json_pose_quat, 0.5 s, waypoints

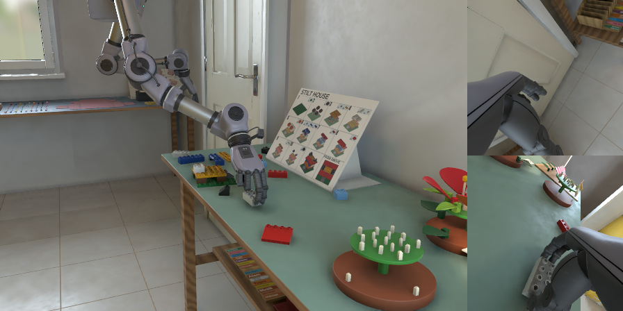R 398 -593 29, 0 0 -100, 25 -97 0, 62, tips 15 6 124, 24 83 126, 5 85 125, -11 40 66, -27 38 59. L 218 358 152, -47 26 -85, -88 -3 48, 96, tips 15 12 123, 26 -105 124, 5 -106 125, -16 -106 122, -39 -101 104. Base. Camera 203 -1639 428, 13 96 -26, 99 -13 0
{"right": {"position": [0.398, -0.593, 0.029], "rotation": [0.001, -0.992, -0.127, -0.002], "gripper": 0.062, "thumb": [0.015, 0.006, 0.124], "index": [0.024, 0.083, 0.126], "middle": [0.005, 0.085, 0.125], "ring": [-0.011, 0.040, 0.066], "little": [-0.027, 0.038, 0.059]}, "left": {"position": [0.218, 0.358, 0.152], "rotation": [0.082, 0.665, -0.693, -0.265], "gripper": 0.096, "thumb": [0.015, 0.012, 0.123], "index": [0.026, -0.105, 0.124], "middle": [0.005, -0.106, 0.125], "ring": [-0.016, -0.106, 0.122], "little": [-0.039, -0.101, 0.104]}, "base": [0.000, 0.000, 0.000]}

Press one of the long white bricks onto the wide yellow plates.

{"right": {"position": [0.381, -0.568, 0.057], "rotation": [-0.001, -0.979, -0.206, -0.002], "gripper": 0.042, "thumb": [0.018, 0.050, 0.115], "index": [0.022, 0.063, 0.122], "middle": [0.005, 0.061, 0.120], "ring": [-0.011, 0.040, 0.061], "little": [-0.027, 0.038, 0.056]}, "left": {"rotation": [0.083, 0.665, -0.693, -0.264], "little": [-0.040, -0.102, 0.103]}}
